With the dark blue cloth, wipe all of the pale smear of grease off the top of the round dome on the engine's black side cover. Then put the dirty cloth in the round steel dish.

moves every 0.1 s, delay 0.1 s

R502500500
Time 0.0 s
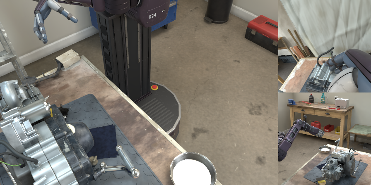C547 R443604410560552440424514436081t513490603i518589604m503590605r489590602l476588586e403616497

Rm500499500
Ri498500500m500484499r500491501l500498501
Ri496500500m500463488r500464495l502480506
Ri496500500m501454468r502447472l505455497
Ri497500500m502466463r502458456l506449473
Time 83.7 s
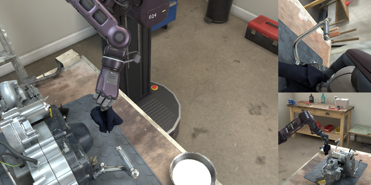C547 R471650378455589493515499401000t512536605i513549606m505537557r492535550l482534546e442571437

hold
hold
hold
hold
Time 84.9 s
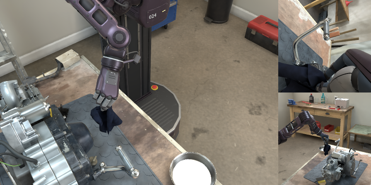C547 R471650378455589493515499401000t512536605i513549606m505537557r492535550l482534546e442571437

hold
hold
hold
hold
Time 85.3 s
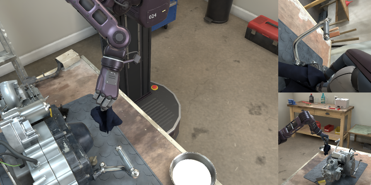C547 R471650378455589493515499401000t512536605i513549606m505537557r492535550l482534546e442571437

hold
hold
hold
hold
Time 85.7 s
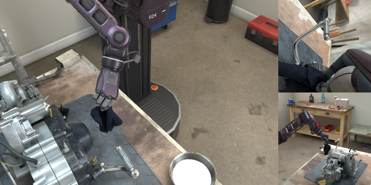C547 R471650378455589493515499401000t512536605i513549606m505537557r492535550l482534546e442571437

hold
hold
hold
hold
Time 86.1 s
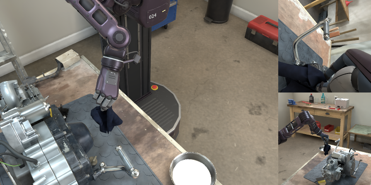C547 R471650378455589493515499401000t512536605i513549606m505537557r492535550l482534546e442571437

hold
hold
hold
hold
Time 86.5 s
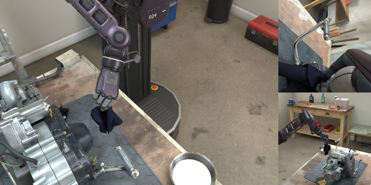C547 R471650378455589493515499401000t512536605i513549606m505537557r492535550l482534546e442571437

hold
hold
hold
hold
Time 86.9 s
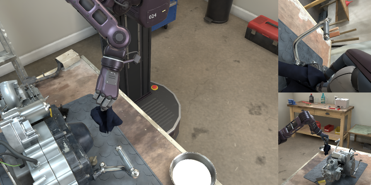C547 R471650378455589493515499401000t512536605i513549606m505537557r492535550l482534546e442571437

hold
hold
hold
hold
